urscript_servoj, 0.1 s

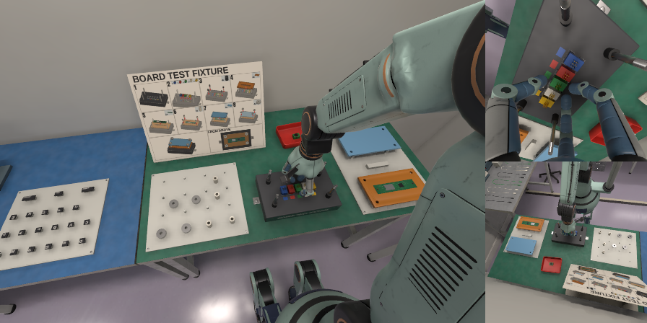R joints 4 7 129 1 33 -8, 331 -25 71, -1 0 -100, 100 4 -1, 30, tips 0 -42 147, 12 7 146, -12 7 146. Torso joints 165. Base. Head -10 56. Camera 50 198 643, 55 -10 -83, -17 -98 0
servoj([0.0709, 0.1264, 2.2560, 0.0238, 0.5712, -0.1323])
rq_move(201)
set_thumb([0.000, -0.042, 0.147])
set_index([0.012, 0.007, 0.146])
set_middle([-0.012, 0.007, 0.146])
set_torso([0.165])
set_base([0.000, 0.000, 0.0000])
set_head([-0.1746, 0.9760])

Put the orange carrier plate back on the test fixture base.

servoj([0.0715, 0.0918, 2.2444, 0.0223, 0.6176, -0.1309])
set_thumb([0.000, -0.042, 0.146])
set_index([0.012, 0.007, 0.147])
set_middle([-0.012, 0.008, 0.146])
